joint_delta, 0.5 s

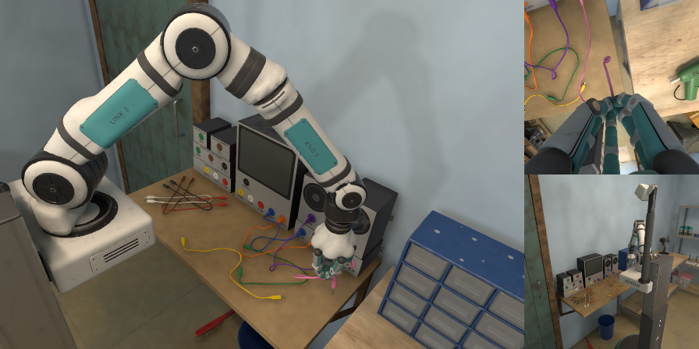R joints 43 39 100 0 41 115, 462 -377 198, 0 0 -100, -93 -38 0, 0, tips 0 -6 147, 11 -1 147, 4 6 150, -7 7 149, -10 -2 151. Torso joints 894. Base. Camera -96 -623 853, 63 55 -55, 69 -72 7

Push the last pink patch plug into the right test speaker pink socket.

R481549492500459519511t500515491i480503488m487480484r515481484l526508484 B500500500
